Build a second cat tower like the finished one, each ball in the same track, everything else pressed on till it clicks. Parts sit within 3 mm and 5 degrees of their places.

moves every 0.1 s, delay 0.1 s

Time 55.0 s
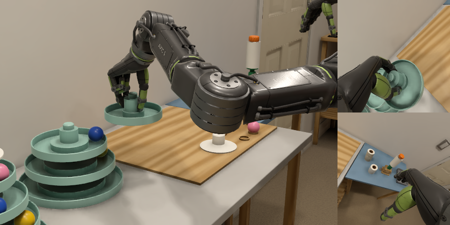C519 R625574664500600500437500578096t515488623i521606624m504606625r487607622l472604602e703567638 L475599542501600500569500428036t515479624i523428625m506429625r490459557l478459551e520573457

L453485480500497501500r500498499
L453488480500498501500
L454494481500498501500
L459500483
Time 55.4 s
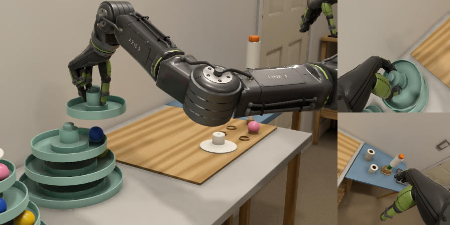C519 R625574664500600500437500578096t515488623i521606624m504606625r487607622l472604602e703567638 L453593533501600500572500430036t515479624i523427625m506429625r490457556l478458551e517572463

L473508489500499501500
L487513494500499501500
L496509497
L500502499
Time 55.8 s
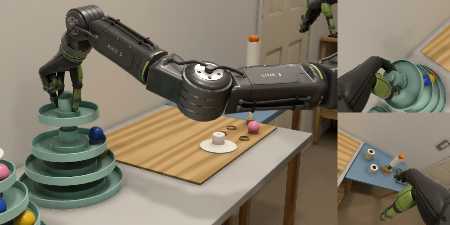C519 R625574664500600500437500578096t515488623i521606624m504606625r487607622l472604602e703567638 L440597528500600500573500431036t515479624i523427625m506429625r490457556l478458551e515572469

hold
hold
hold
hold
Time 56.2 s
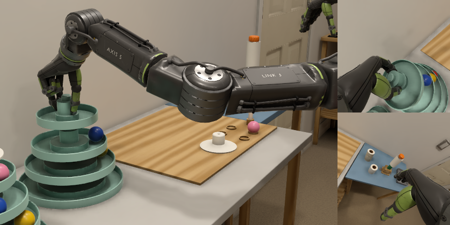C519 R625574664500600500437500578096t515488623i521606624m504606625r487607622l472604602e703567638 L440598528500600500573500432036t515479624i523427625m506429625r490457556l478458551e515572469

L502498500
hold
L502497500
Lt503465488
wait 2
L502501500
